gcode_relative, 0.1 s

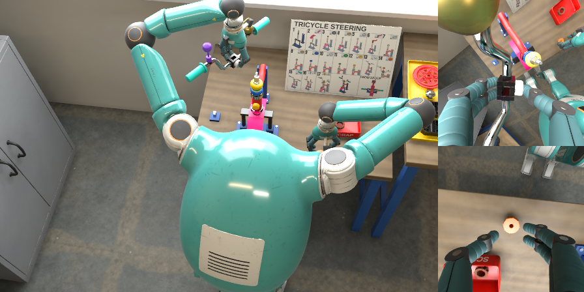R 389 -174 59, 0 0 -100, -28 96 0, 40, tips 0 -29 145, 12 28 146, -12 28 146. L 431 163 423, -1 0 -100, -50 -87 0, 35, tips 0 25 144, 12 -27 146, -12 -27 146. Base. Camera -630 -194 1704, 48 21 -85, 29 -95 -7

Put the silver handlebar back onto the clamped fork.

T1 G91 G1 X0.0 Y0.0 Z0.0 A0.0 B0.0 C0.0 S40.4
T2 G91 G1 X-0.5 Y-9.1 Z-0.8 A-0.1 B-0.2 C-6.7 S20.1
T2 M100 (thumb) 0.0 0.6 1.2
